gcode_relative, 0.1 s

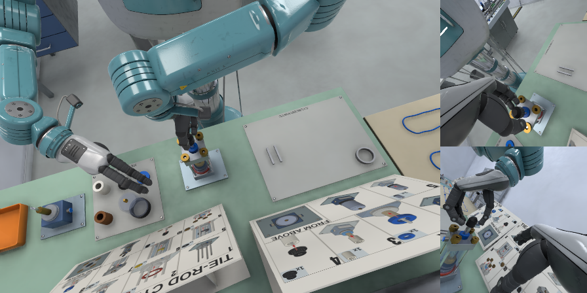R 524 -1 203, 4 47 -88, 44 78 44, 96, tips 15 -12 123, 21 106 124, 4 106 125. L 426 103 204, 33 3 -94, 94 9 34, 32, tips 15 -23 124, 24 -70 125, 6 -70 125. Base. Camera 658 256 669, -42 -15 -90, -14 99 -10

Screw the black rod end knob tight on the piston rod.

T2 G91 G1 X-0.2 Y-0.5 Z0.1 A-0.2 B-0.2 C10.8 S30.6
